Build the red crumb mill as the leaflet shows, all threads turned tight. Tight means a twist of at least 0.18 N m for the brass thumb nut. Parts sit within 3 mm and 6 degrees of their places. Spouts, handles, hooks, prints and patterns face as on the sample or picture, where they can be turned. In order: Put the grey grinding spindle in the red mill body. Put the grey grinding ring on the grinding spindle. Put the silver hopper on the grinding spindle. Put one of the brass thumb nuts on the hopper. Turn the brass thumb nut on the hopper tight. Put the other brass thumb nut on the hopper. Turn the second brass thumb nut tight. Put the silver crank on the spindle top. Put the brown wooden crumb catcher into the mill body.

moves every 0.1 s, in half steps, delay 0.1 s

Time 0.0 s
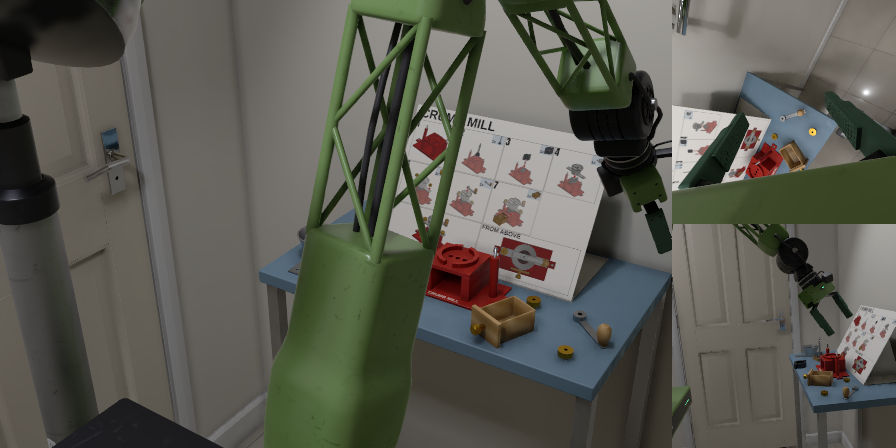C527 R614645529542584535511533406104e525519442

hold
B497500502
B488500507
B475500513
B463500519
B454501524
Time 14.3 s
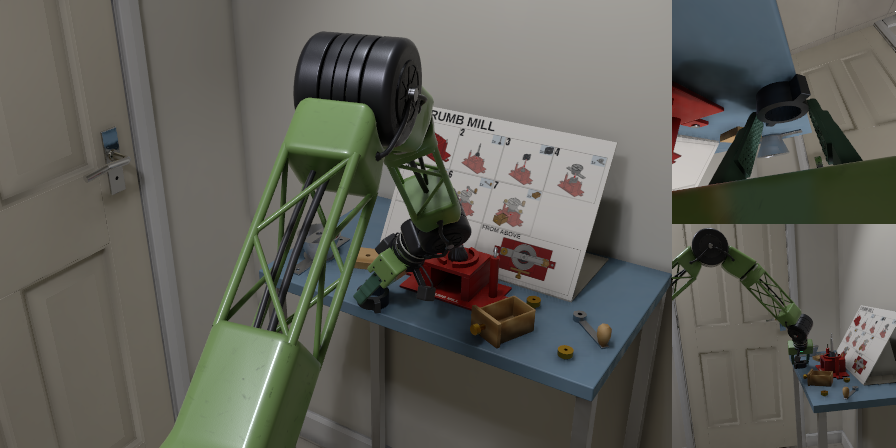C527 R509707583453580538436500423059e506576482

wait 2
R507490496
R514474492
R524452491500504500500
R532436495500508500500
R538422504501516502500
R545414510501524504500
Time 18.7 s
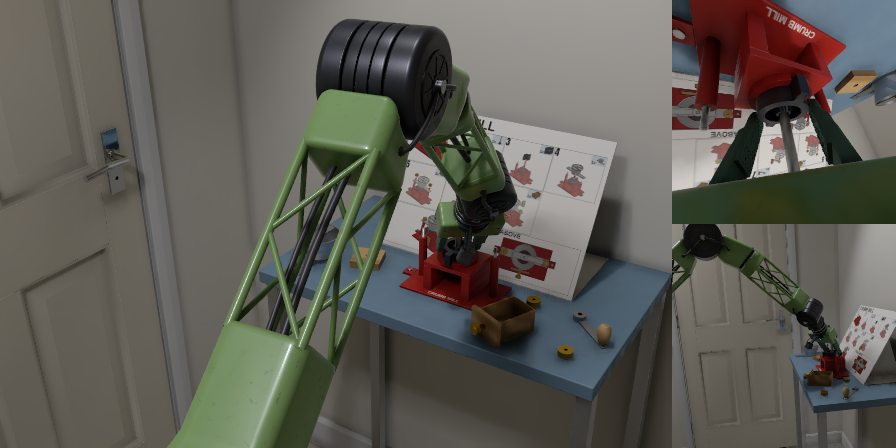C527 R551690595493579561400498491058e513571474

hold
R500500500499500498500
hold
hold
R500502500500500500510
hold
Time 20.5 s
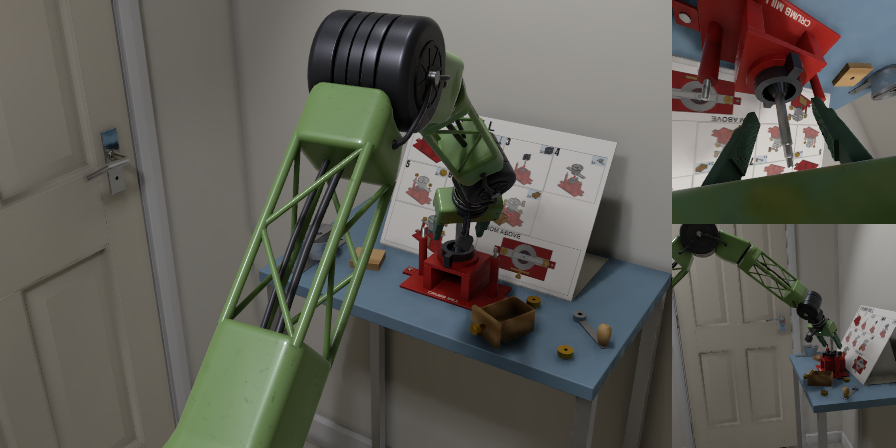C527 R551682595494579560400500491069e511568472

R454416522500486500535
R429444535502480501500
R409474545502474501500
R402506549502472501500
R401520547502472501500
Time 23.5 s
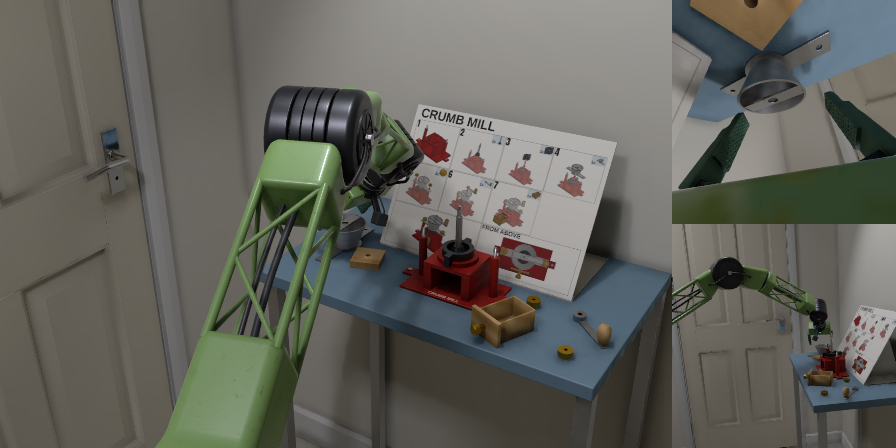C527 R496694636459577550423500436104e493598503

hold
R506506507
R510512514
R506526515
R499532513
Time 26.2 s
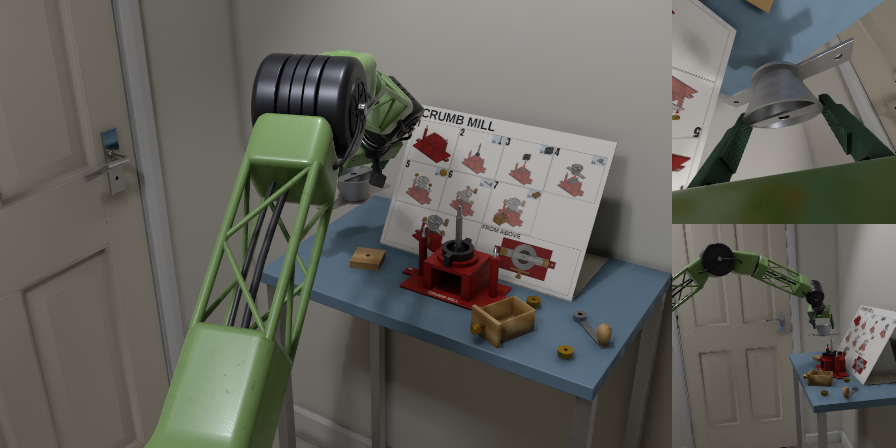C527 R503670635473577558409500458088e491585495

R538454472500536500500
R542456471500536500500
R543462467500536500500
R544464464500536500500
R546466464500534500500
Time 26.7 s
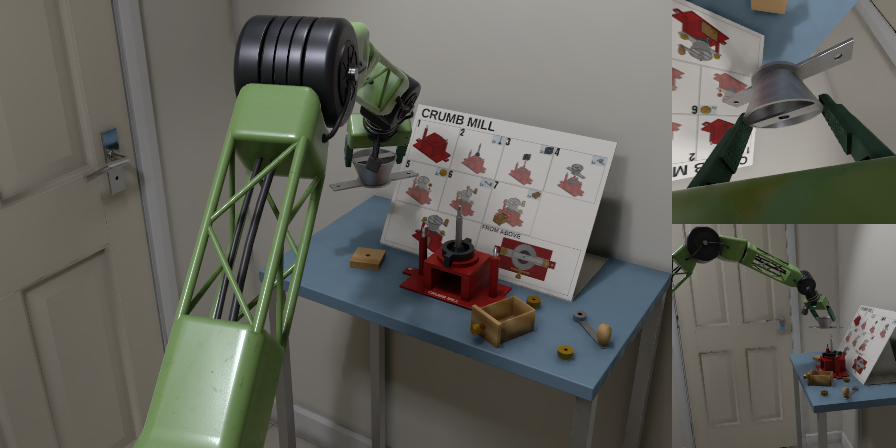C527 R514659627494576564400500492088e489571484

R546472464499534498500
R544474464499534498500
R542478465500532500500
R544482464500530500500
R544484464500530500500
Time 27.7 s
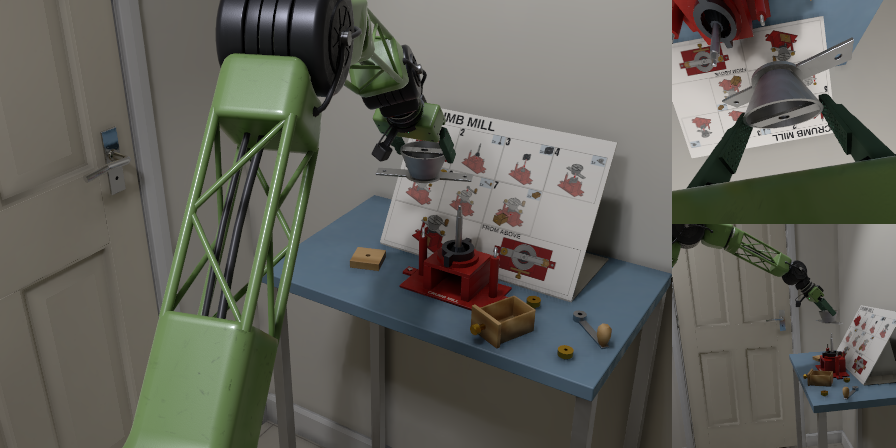C527 R539649607532576556414500550088e487557470

R549510455500536500500
R552530450498536501500
R549552453498532501500
R535566469500522500500
R516570483500512500500
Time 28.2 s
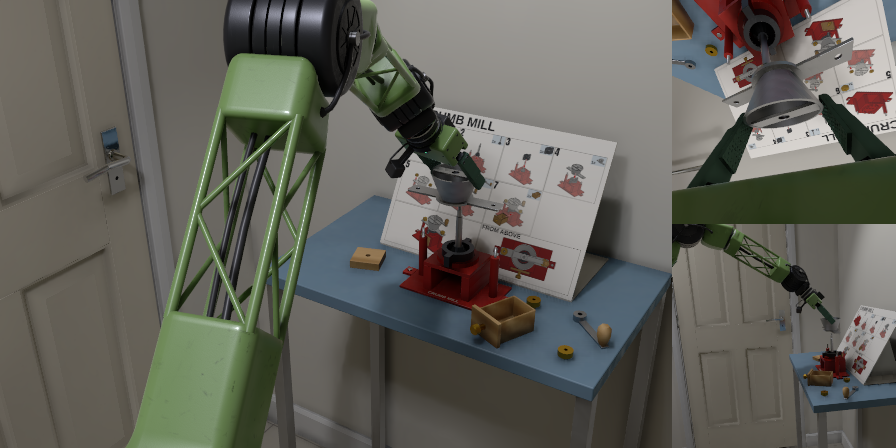C527 R552657595548577543433500574088e489556469

R505556494
R501536498
R499514498
hold
hold
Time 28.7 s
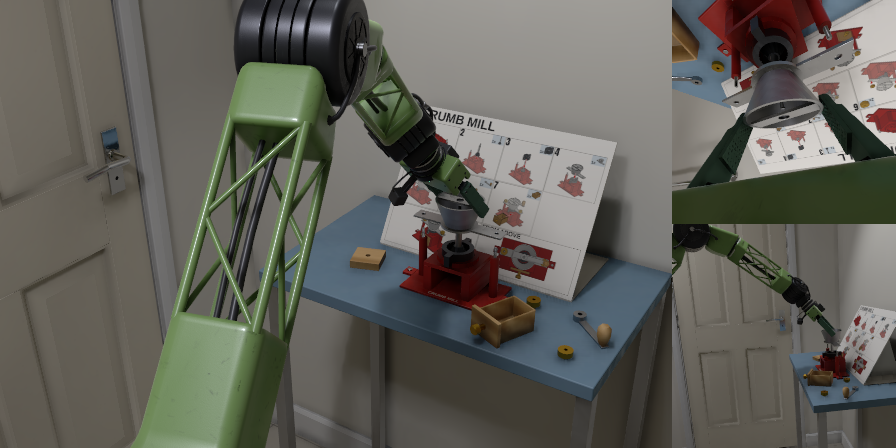C527 R554668594549577542435500576088e491560473

hold
R500502500
R501506502499500498500
R501508502
R500510500
R499510498
R500510500
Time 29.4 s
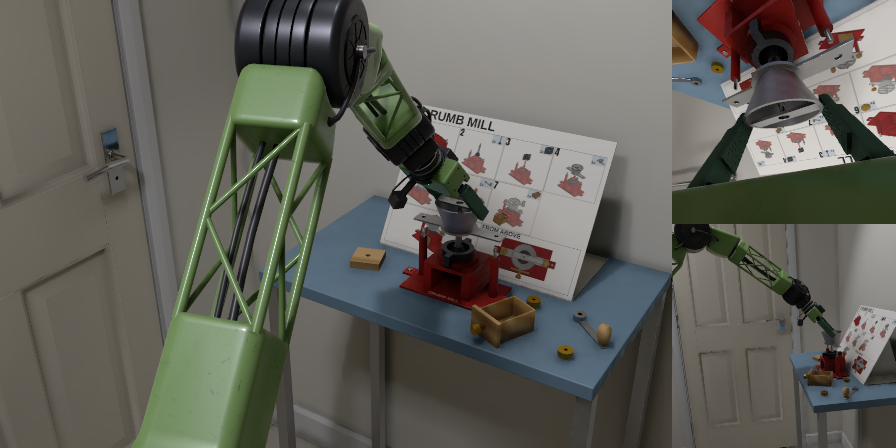C527 R554669594550576541435501576088e491561474

R500510500
R500510500
R500508500
R500508500
R499508498
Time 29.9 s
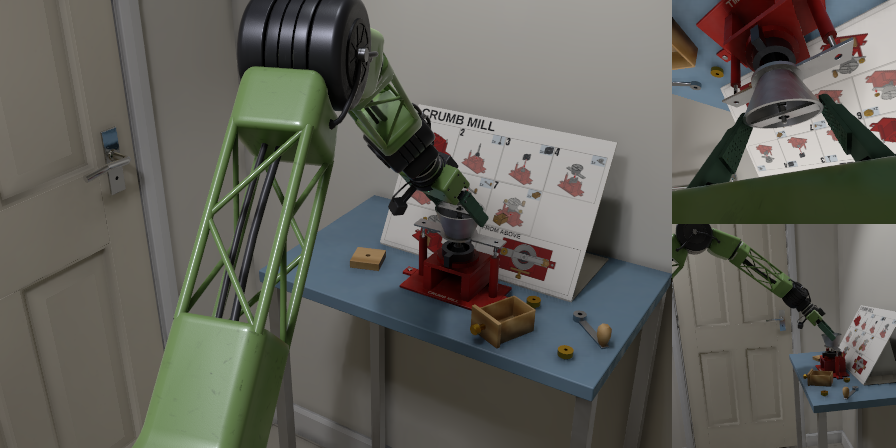C527 R554673594550576541435501576088e491563475

R500510500
R500508500
R500508500
R499508498
R500510500
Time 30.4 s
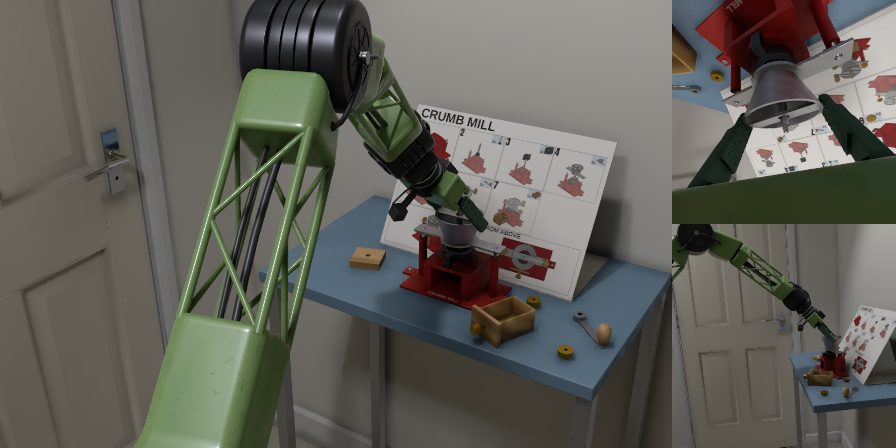C527 R554675594550576541435501576088e492564476

R500510500
R500510500
R498508501
R498508501
R500506500
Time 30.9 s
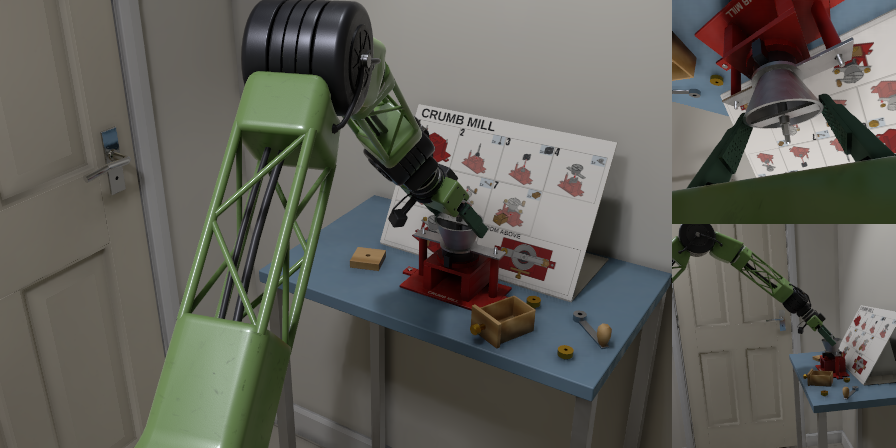C527 R554678594550576541435501576088e492565477

R500504500
hold
hold
R500502500500500500511
hold
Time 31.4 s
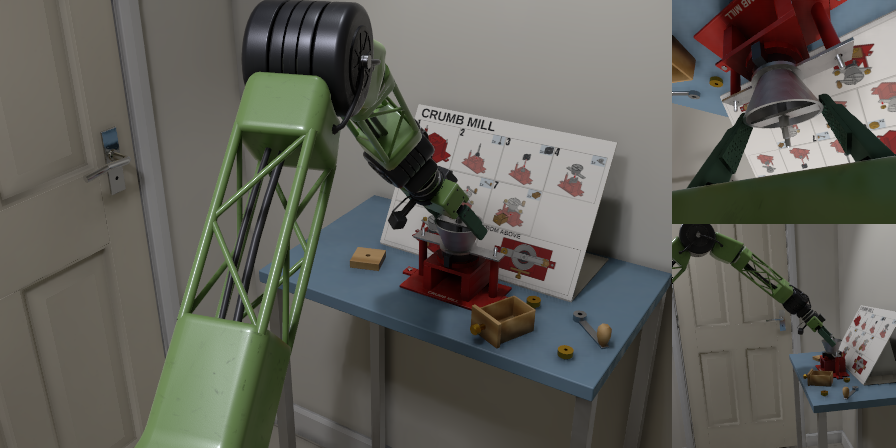C527 R554679594550576542435500576088e492565477

hold
hold
R499492498
R494478493
R491460484498498501500
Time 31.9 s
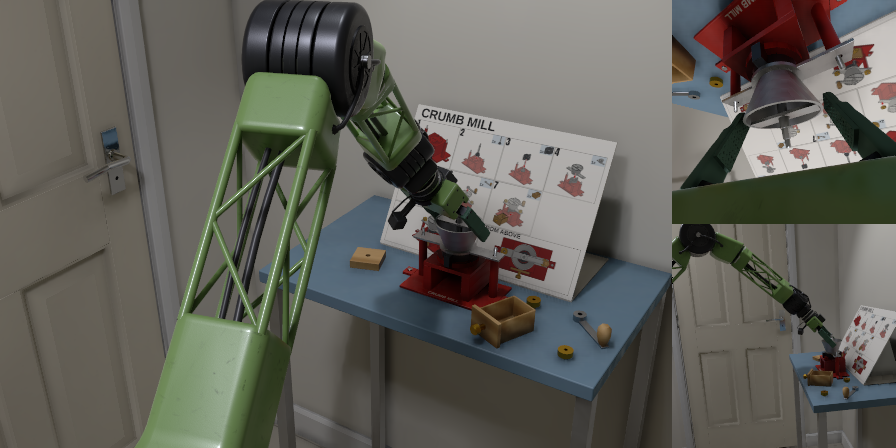C527 R554679594550576542435500576099e492565477

R490442474496494499500
R499444461494486500500
R509466452489476499500
R520488455487472498500
R521502463487472498500
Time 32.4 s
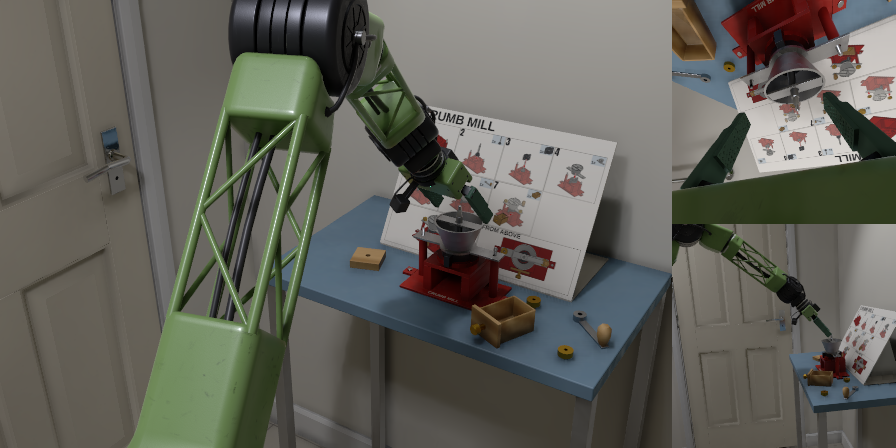C527 R553667585546578543427505569099e491555466

R517510472489472499500
R514512475489472499500
R514510477489474499500
R514510477489476499500
R515514479489476499460
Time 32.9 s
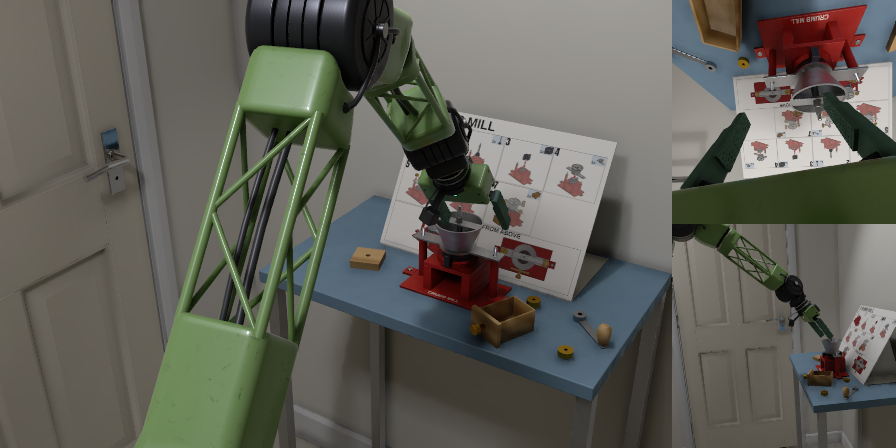C527 R557669577535582545412512546099e497552460

R515514479489474499460
R514514477489474499460
R514516477489474497460
R514518477487472498466
R518520474485470498500
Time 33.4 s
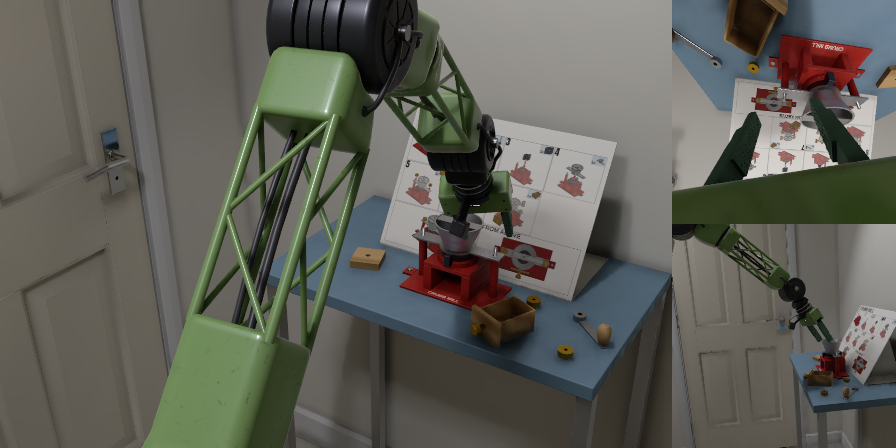C527 R562672571526586544404517523058e503552458

R521520471485466498500
R520524469485462498500
R524528466483460499500
R528530461480456497500
R528532461480452495500
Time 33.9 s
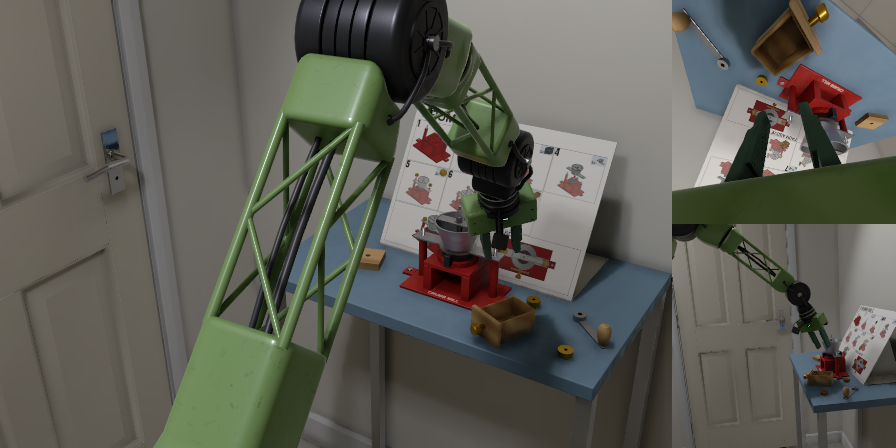C527 R567679563514592537403520488038e510555457

R530532458480452497500
R530534458479452498500
R532536460478452496500
R530536460480452495500
R530534458479452498500
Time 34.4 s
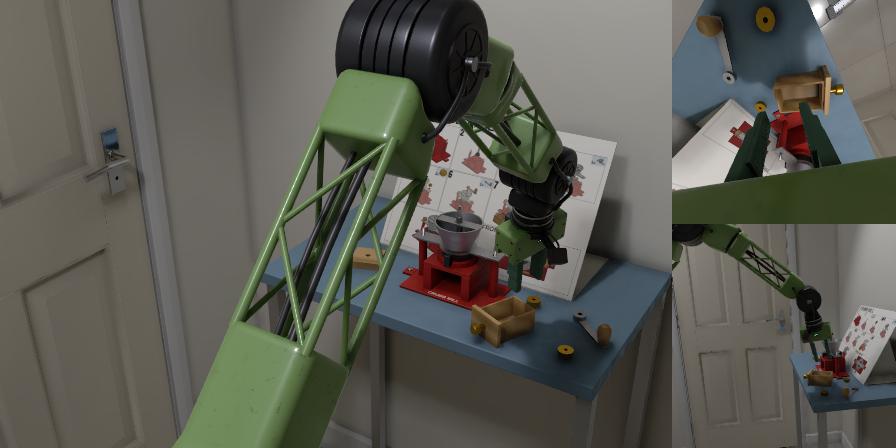C527 R575688552503597523420516442038e520560458

R533538457479452498500
R536542458480452495500
R537544456482458497500
R538550458485468498500
R532546466489480499500
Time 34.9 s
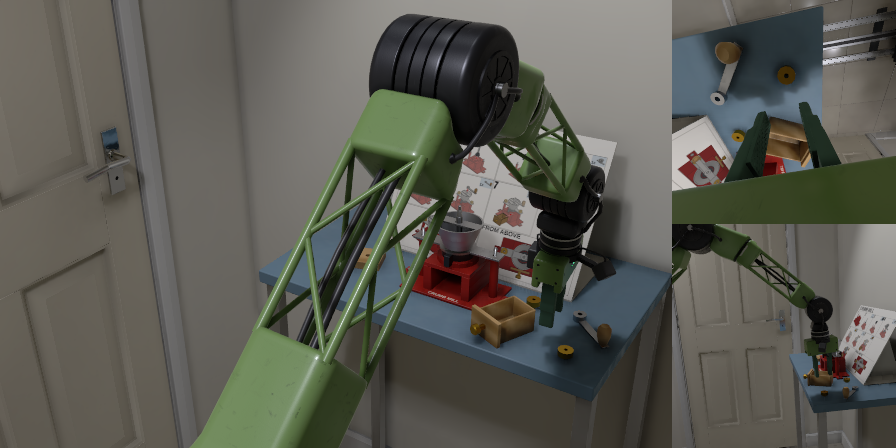C527 R585699540500600505454504412038e529568461

R517536480496490499500
R508520491
R503508497
hold
hold
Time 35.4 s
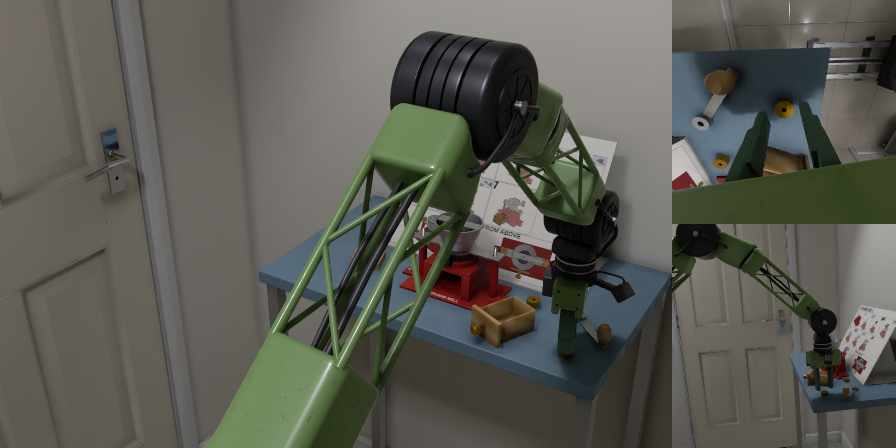C527 R589707535500600500463500407038e534572463

hold
R500514500
R500528500
R500530500
R499524498
R499514498
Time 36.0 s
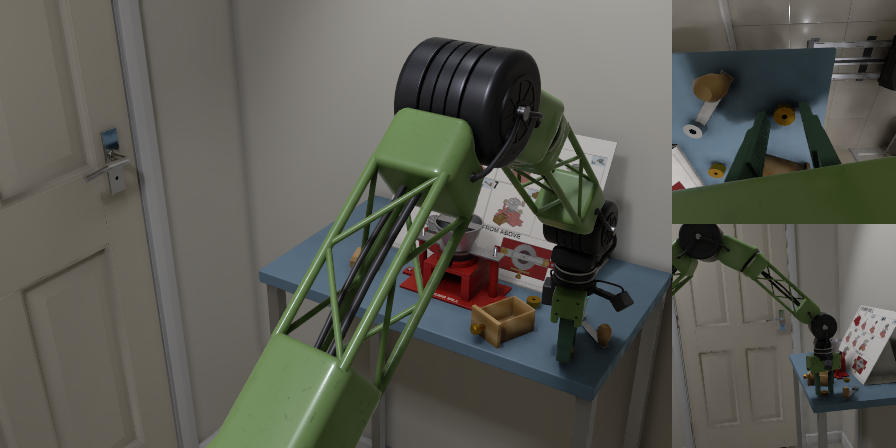C527 R589712535500600500463500407038e535575464

R500504500
R501500502499500498490
R501500502500500500477
R500500500500500500500
hold
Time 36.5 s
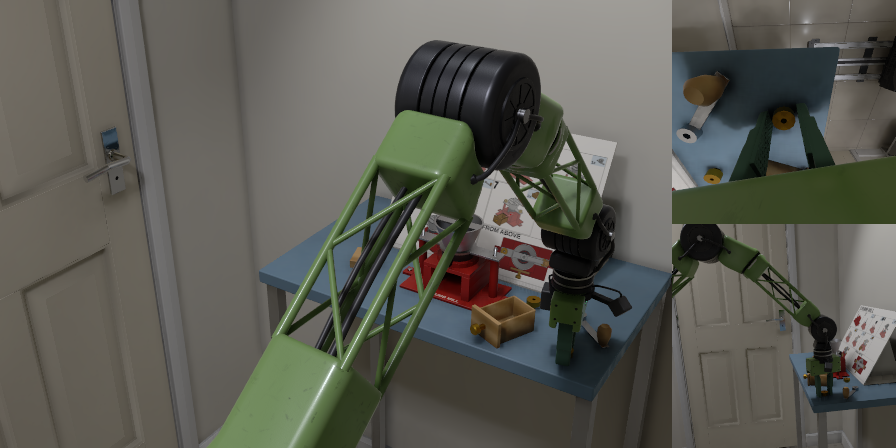C527 R589713535500600500463500407026e535576465

hold
hold
hold
hold
R500484500
R499464502
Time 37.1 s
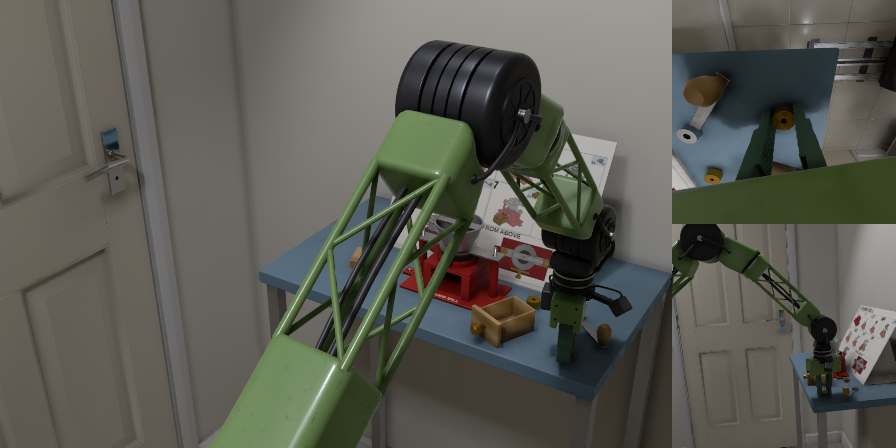C527 R589713534500600500463500407024e535575465

R493442506500498500500
R489428513500496500500
R477418529500488500500
R465416545500480500500
R454426557500472500500
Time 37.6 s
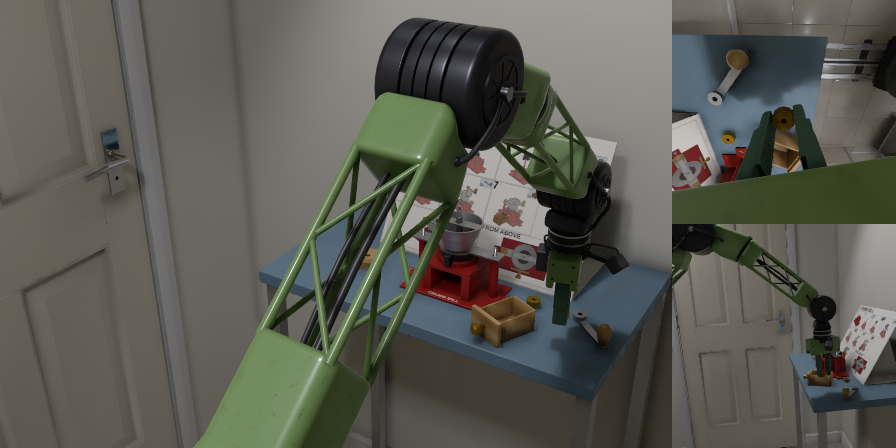C527 R586694539501600500469500405024e529568461

R450432564500466500500
R446440572500462500500
R442450575500462500500
R441456575500462500500
R439458576500462500500
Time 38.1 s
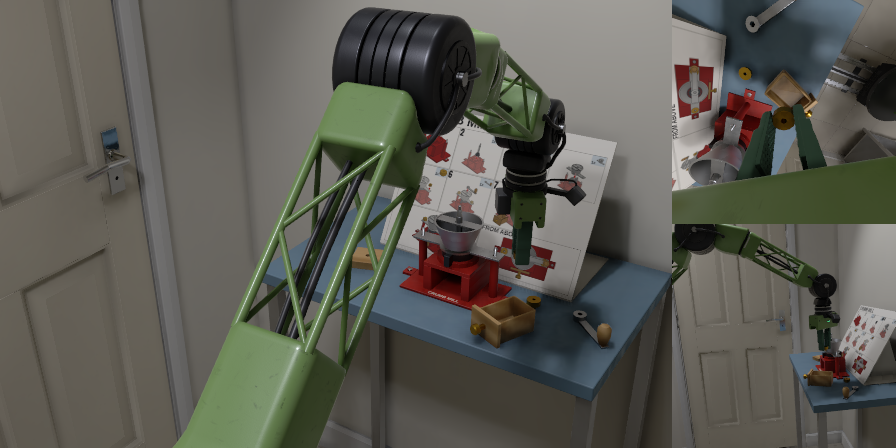C527 R571678558501600500502500400024e518566466

R439462578501462502500
R438468580501462502500
R436474583500462500500
R436480583500462500500
R436486583500462500500
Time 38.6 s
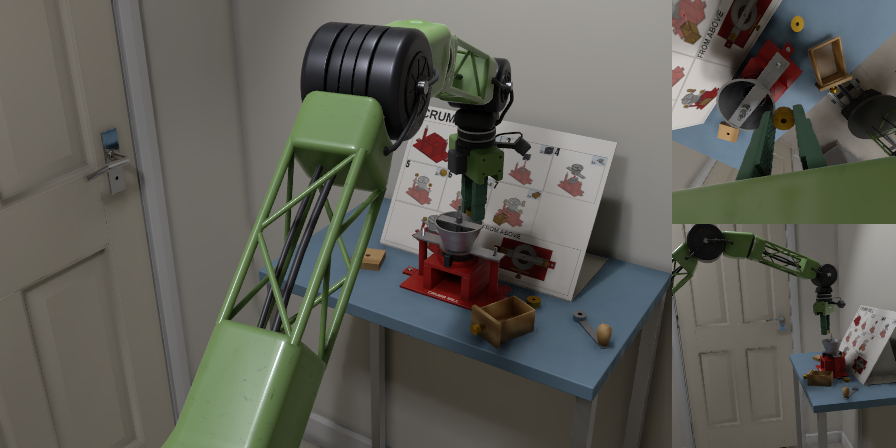C527 R554668580500600499538499408024e508572478

R436498583500464500500
R437520578502470499500
R445542570502476499500
R464560548501484502500
R482568524
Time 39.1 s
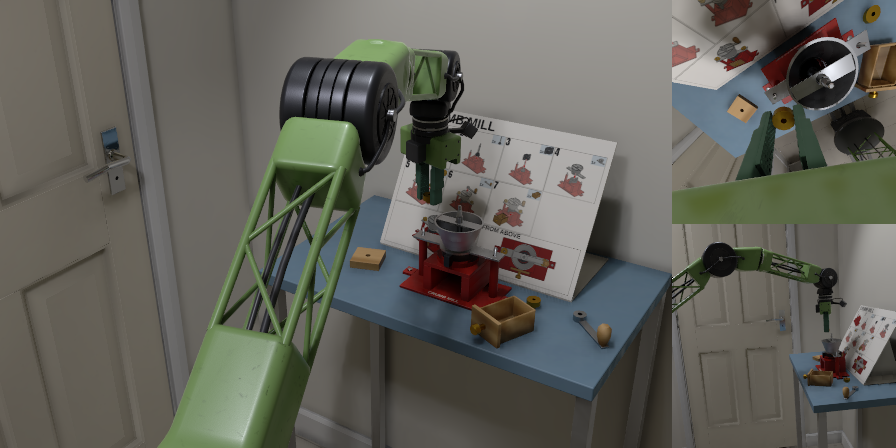C527 R537673601501600500563499422024e500586493

R494554508502498499500
R496536501
R499518498500500500500
hold
hold
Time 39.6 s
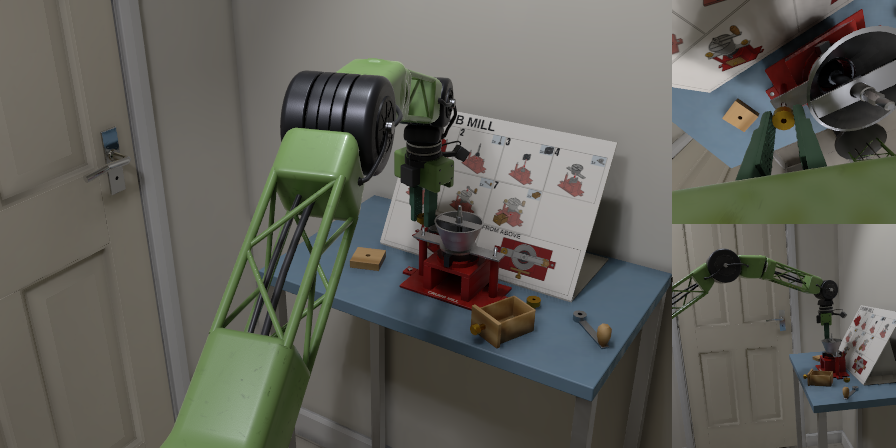C527 R536684602500600500564500423024e500591497

hold
R500500500
R500504500
R501508502
R501510502
R500510500
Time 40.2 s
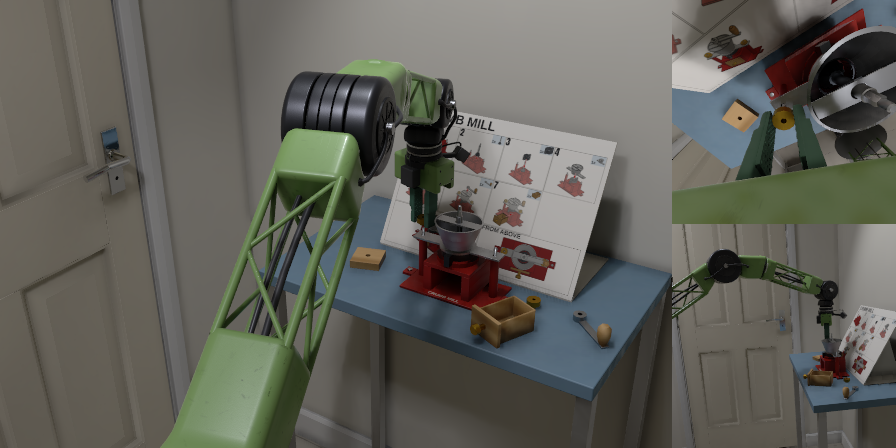C527 R536685603500600500564500423024e500592497

R500510500
R500510500
R500510500
R500498500
R500492500500500500490
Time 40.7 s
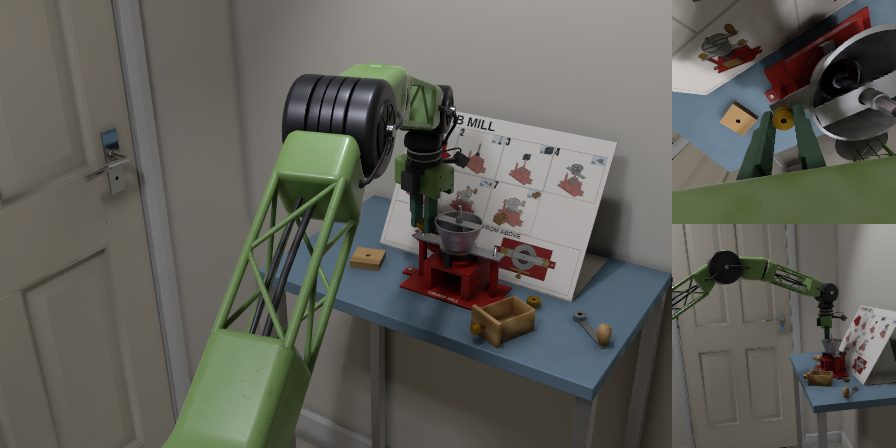C527 R536688602500600500564500423023e500593497

hold
hold
hold
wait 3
R499500498
hold
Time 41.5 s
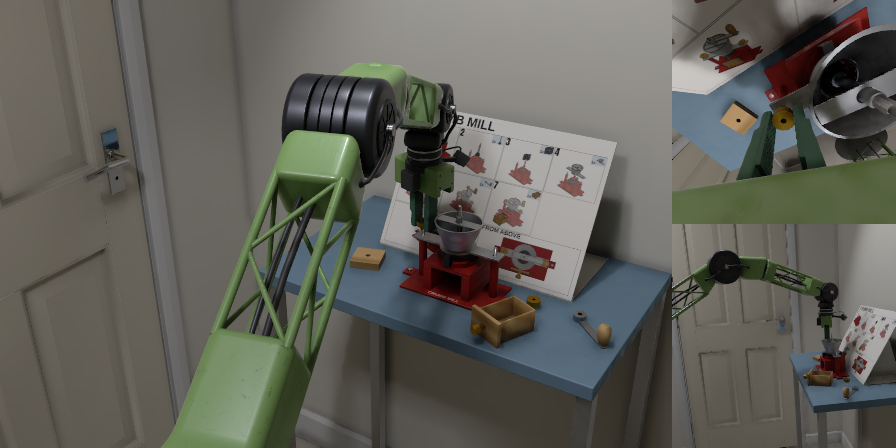C527 R536687603500600500564500423023e500592497

R499502498
hold
R500504500
R500508500
R500512500
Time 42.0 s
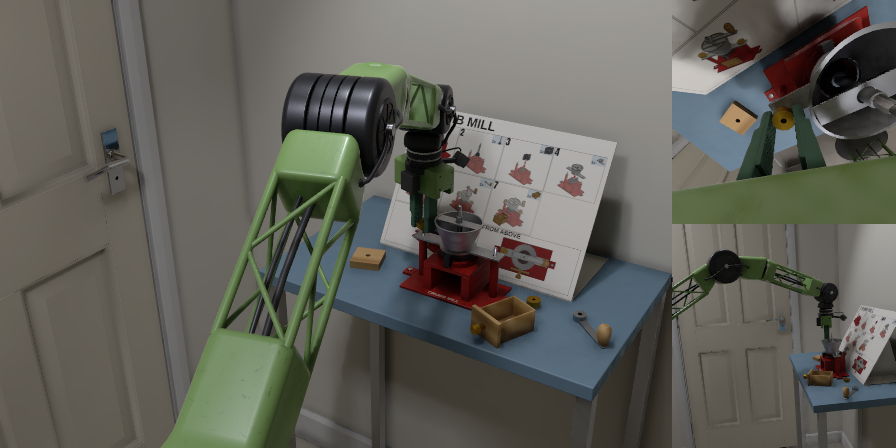C527 R536687602500600500564500423023e500592497

R500512500
R500508500
hold
hold
R500500500500522500500
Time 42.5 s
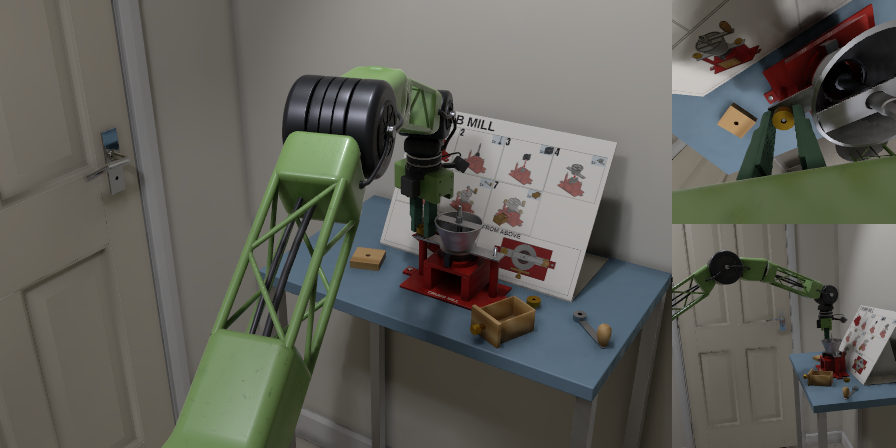C527 R536690602500600500564500423023e500593498

R500500500502548499500
R500500500502564499500
R501500502500572500500
R501500502501576502500
R501500502502576499500
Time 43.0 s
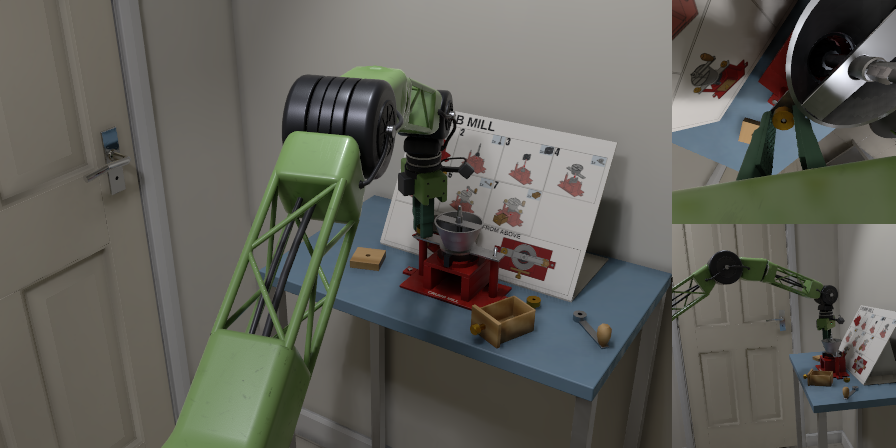C527 R536690602501600500525500403023e500593498

R501500502502576499500
R501500502502576499500
R501500502502576499500
R501500502502576499500
R501500502502576499500
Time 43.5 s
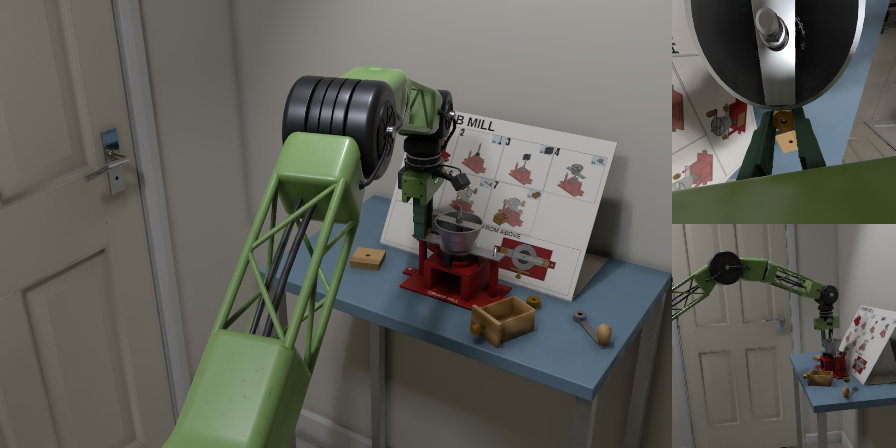C527 R536690603501600500454500411023e500593498

R501500502502576499500
R501500502502576499500
R501500502502576499500
R502500501502576499500
R502500501502576499500
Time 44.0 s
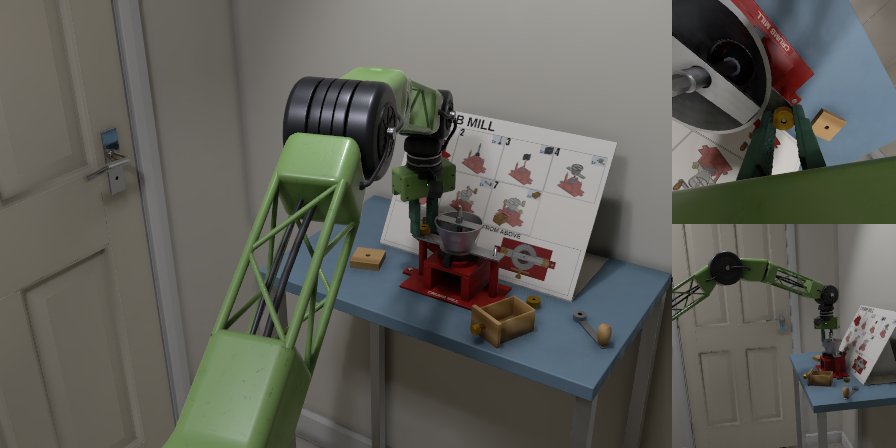C527 R536690603500600500407500464023e500594498

R502500499501576498500
R500500500501576498500
R500500500501576498500
R502500499500576500500
R502500499500576500500
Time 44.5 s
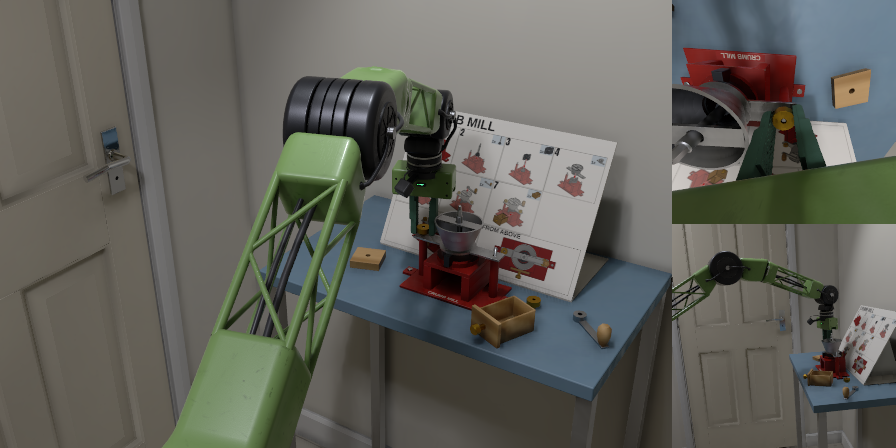C527 R536690603501600500407501536023e500594498

R502500499499576498500
R500500500500576500500
R500500500502576499500
R500500500499576498500
R500500500500576500500
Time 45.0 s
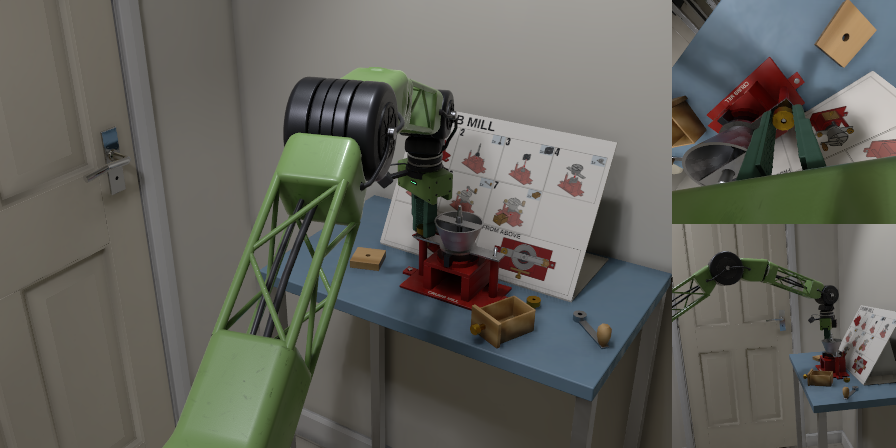C527 R536690603501600500454501589023e500594498

R500500500502576499500
R500500500502576499500
R500500500502576499500
R500500500502576499500
R500500500502576499500
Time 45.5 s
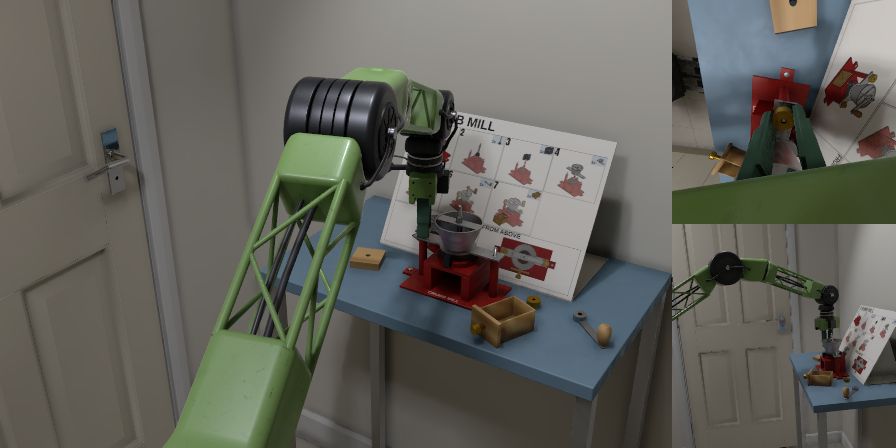C527 R536690602500600499525501597023e500594498

R500500500502578499500
R500500500502578499500
R500500500502576499500
R500500500502576499500
R500500500502574499500
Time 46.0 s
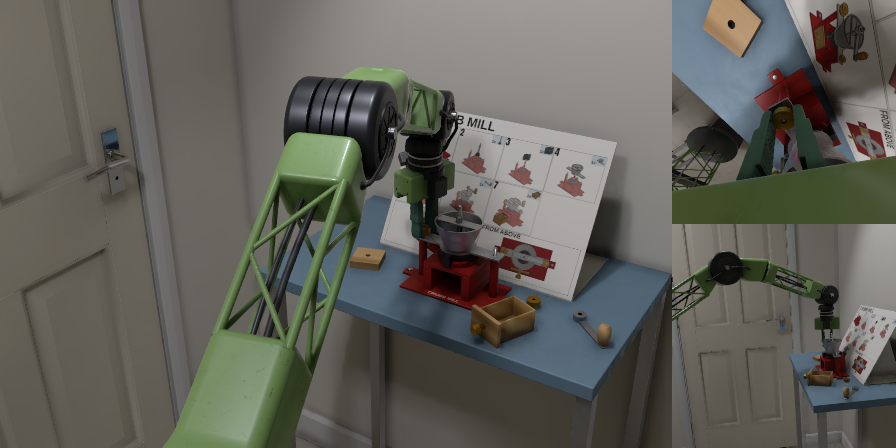C527 R536690602500600500583500555023e501593498

R500500500502566499500
R500500500502554499500
R500500500502532499500
hold
hold
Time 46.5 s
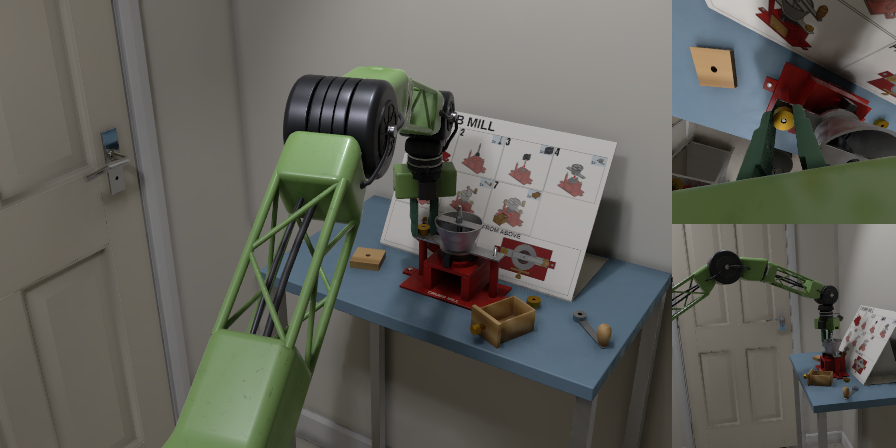C527 R536690602500600500600500504023e500593497

R500500500498500501510
R500500500498500501506
hold
hold
R500500500500496500500
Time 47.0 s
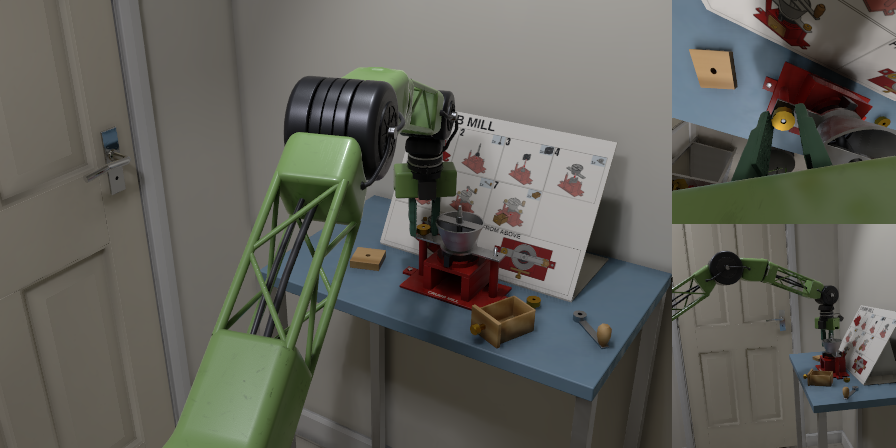C527 R536690602500600500600500503029e501593498

R499500502500476500500
R499498504502456499500
R499500502502440499500
R500498500500430500500
R501500502500426500500
